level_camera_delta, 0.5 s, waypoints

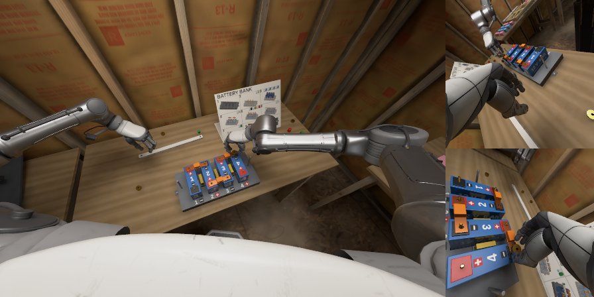R 58 621 415, 1 100 0, -92 1 39, 28, tips 15 29 134, 26 73 135, 7 73 135, -11 43 71. L -358 568 393, 0 100 0, -100 0 6, 28, tips 15 -28 135, 26 -73 135, 6 -72 135, -11 -43 71. Base. Head 5 55. Camera 761, 0 82 57, 100 0 0

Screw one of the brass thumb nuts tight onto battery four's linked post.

R501499502499412500500t500500500i500500500m500500500r500500500 L500500500500500500501t500500499m500500500r500500500 B500500500 E501500
